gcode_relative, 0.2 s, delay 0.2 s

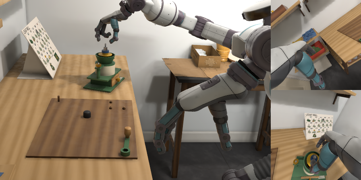R 784 -498 240, 17 25 -95, 79 -61 -2, 39, tips 25 19 144, 25 102 148, 8 55 110. L 546 602 289, 0 0 -100, -100 0 0, 119, tips 21 13 152, 30 -130 154, 6 -130 154. Base. Camera 714 1248 665, -5 -93 -37, -100 4 5

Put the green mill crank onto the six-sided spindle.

T1 G91 G1 X0.0 Y0.0 Z0.0 A0.0 B0.0 C0.0 S118.7
T1 M100 (thumb) -1.5 0.5 0.2
T1 M100 (index) 2.7 -0.3 1.2
T1 M100 (middle) 0.4 -0.9 -1.3
